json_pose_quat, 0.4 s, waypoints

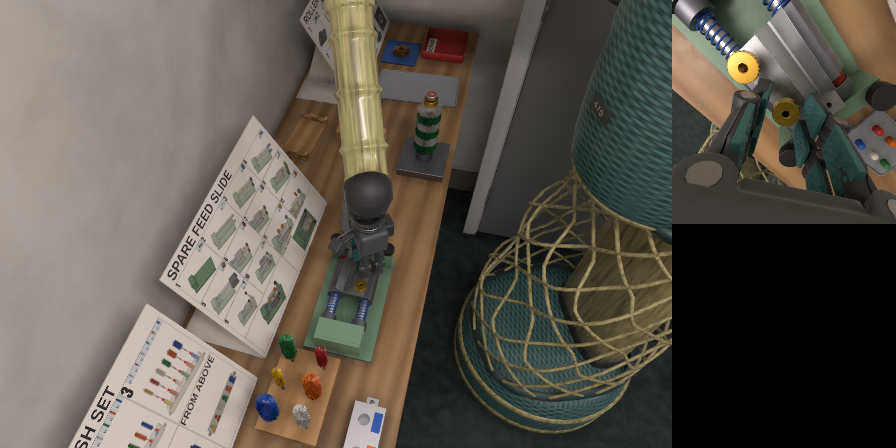R 614 68 99, 0 0 -100, 20 -98 0, 33. Base. Camera 694 617 1021, -2 -58 -82, -99 11 -5
{"arm": {"position": [0.614, 0.068, 0.099], "rotation": [0.001, 0.995, 0.102, 0.002], "gripper": 0.033}, "base": [0.000, 0.000, 0.000]}

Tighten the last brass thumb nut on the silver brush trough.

{"arm": {"rotation": [0.001, 0.995, 0.104, 0.001], "gripper": 0.014}}
